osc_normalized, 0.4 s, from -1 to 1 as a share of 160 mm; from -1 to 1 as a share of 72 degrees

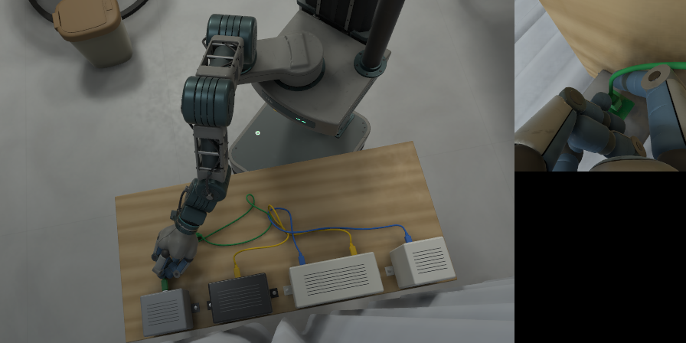R 736 31 51, 85 2 -52, -2 100 0, 0, tips 0 22 127, 30 0 160, 0 -18 95, 4 0 148. Base. Camera 632 345 1211, -23 -23 -95, -59 81 -5

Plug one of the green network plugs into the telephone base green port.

[0.000, 0.000, 0.000, 0.000, 0.000, 0.000, 1.00, 0.000, 0.000, 0.000, -0.061, 0.000, -0.012, 0.000, 0.000, 0.000, 0.002, 0.000, -0.021, 0.000, 0.000, 0.000]
